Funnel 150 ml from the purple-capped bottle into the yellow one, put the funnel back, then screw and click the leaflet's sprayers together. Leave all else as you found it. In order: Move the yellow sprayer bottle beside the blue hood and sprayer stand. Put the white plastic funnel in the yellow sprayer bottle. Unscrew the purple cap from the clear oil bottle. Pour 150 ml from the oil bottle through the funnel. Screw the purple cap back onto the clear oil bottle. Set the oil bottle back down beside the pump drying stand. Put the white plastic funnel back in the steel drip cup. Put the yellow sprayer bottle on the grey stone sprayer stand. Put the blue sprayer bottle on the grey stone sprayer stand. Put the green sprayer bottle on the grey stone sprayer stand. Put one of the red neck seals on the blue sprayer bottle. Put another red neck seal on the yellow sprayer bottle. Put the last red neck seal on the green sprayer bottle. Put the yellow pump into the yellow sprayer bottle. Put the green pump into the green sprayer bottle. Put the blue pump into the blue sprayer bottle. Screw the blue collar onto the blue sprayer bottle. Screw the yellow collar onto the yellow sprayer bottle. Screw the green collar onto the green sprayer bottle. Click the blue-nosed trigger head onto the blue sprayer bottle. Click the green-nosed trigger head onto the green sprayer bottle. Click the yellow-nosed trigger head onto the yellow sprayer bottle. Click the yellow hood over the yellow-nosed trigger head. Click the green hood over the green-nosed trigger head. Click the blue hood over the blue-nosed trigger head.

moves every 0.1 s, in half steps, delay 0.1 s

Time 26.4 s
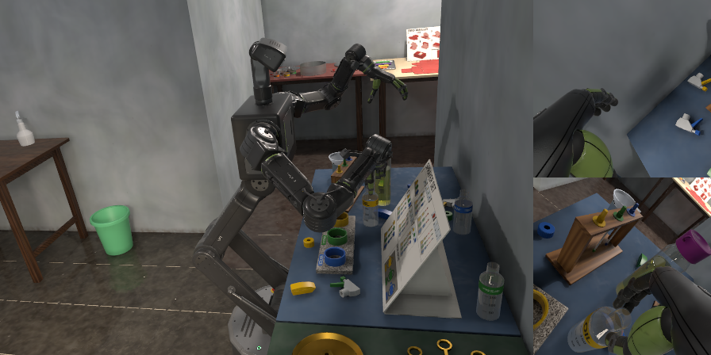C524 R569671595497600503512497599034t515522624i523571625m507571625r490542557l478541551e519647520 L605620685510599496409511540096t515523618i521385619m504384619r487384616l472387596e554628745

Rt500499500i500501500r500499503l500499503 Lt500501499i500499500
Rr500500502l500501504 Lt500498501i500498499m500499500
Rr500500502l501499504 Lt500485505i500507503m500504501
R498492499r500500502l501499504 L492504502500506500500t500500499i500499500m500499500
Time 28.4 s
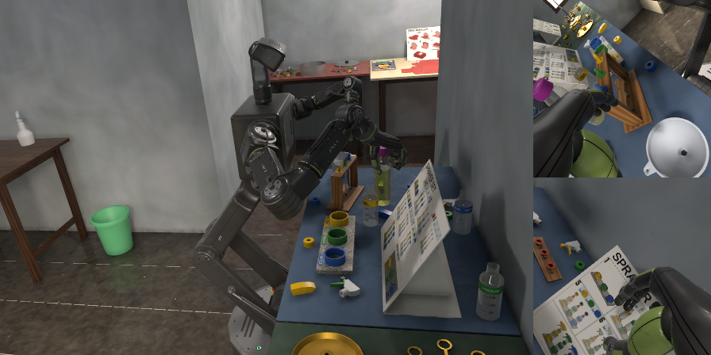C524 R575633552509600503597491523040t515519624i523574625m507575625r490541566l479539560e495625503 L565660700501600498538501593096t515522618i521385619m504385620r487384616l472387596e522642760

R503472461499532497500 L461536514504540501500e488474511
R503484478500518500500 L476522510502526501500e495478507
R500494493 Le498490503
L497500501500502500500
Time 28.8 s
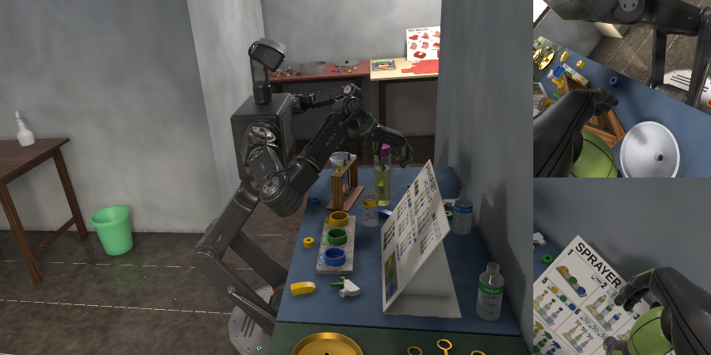C524 R576628544510600501599490501040t515519624i523574625m507575625r490541566l479539560e495623503 L558667703500600500561500579096t515522618i521385619m504385620r487384616l472387596e518636763

hold
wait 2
L500498500
R500500500 L502500501
hold
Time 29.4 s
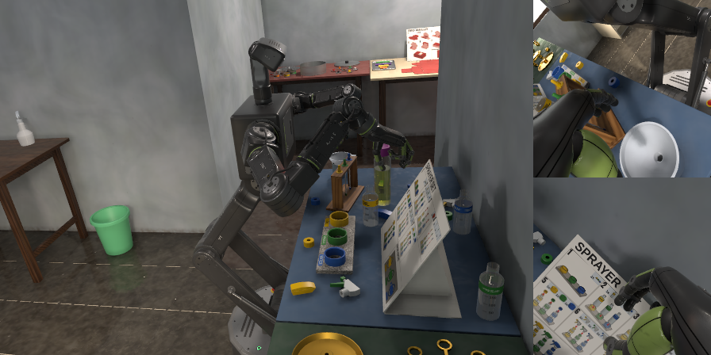C524 R576628544510600501600490502040t515519624i523574625m507575625r490541566l479539560e495623503 L558667703500600500561500579096t515522618i521385619m504385620r487384616l472387596e518636763

hold
L497498501
hold
hold
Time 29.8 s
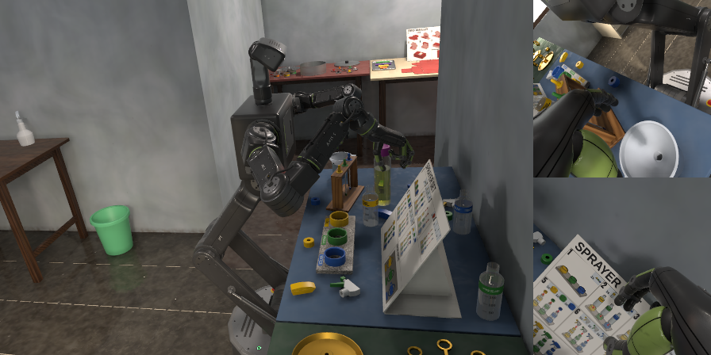C524 R576628544510600501600490502040t515519624i523574625m507575625r490541566l479539560e495623503 L558667703500600500561500579096t515522618i521385619m504385620r487384616l472387596e518636763

L500508500
L500522500502500501500
L497538501503502499500
L497548501
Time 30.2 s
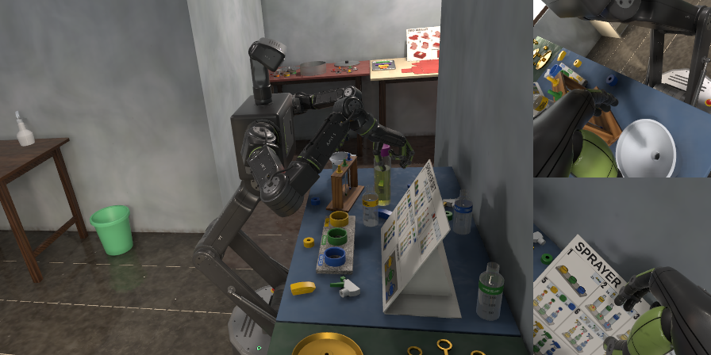C524 R576628544510600501600490502040t515519624i523574625m507575625r490541566l479539560e495623503 L558670703500600501561500579096t515522618i521385619m504385620r487384616l472387596e518637762

L498548499
L500542500
L500532500
L500520500
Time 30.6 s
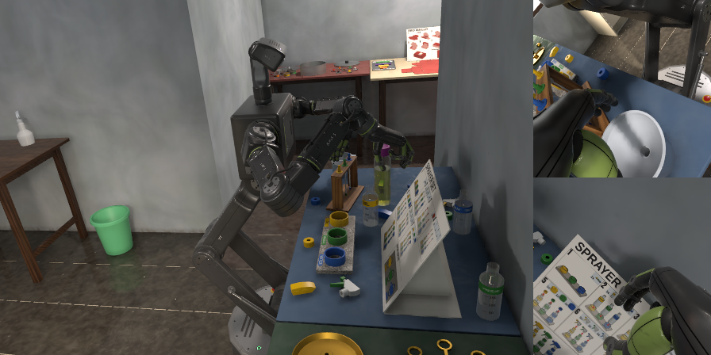C524 R576628544510600501600490502040t515519624i523574625m507575625r490541566l479539560e495623503 L558680704500600501561499579096t515522618i521385619m504385620r487384616l472387596e516641761

L498508499
hold
L499498502500500500500
L499498502
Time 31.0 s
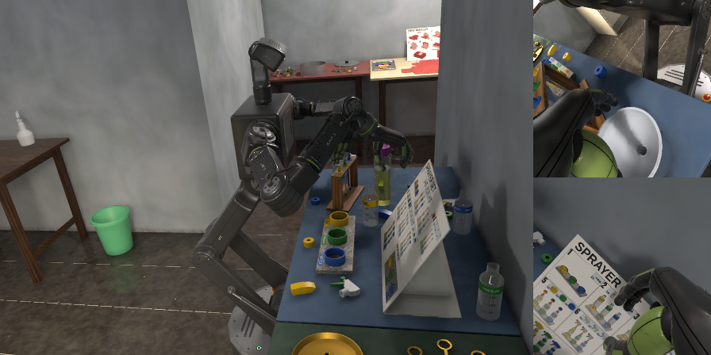C524 R576628544510600501600490502040t515519624i523574625m507575625r490541566l479539560e495623503 L558682703500600501561499579096t515522618i521385619m504385620r487384616l472387596e516642761

R499498502 Lt500495503i500507504m500505504r500505503l500505504
L498498499t500488506i500513506m500512505r500511506l500510507
Li500513505m500512504r500511505l501511507
Lt500489504i500512503m500512502r500511503l501509506
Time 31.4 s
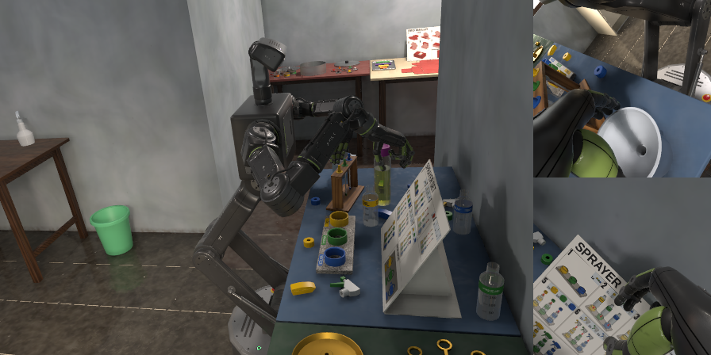C524 R576628544510600501600490502040t515519624i523574625m507575625r490541566l479539560e496623503 L558682704500600501561499579096t515515622i521394624m504393624r487392620l472394601e516642761

Lt500490502i500508501r500512500l500506504
Lt500503499i500501500m500506500r500505500
Li500502501m500501500r500505500l500502501
R498498499 Lt501497501i500505501m500501500r500503500l500504502
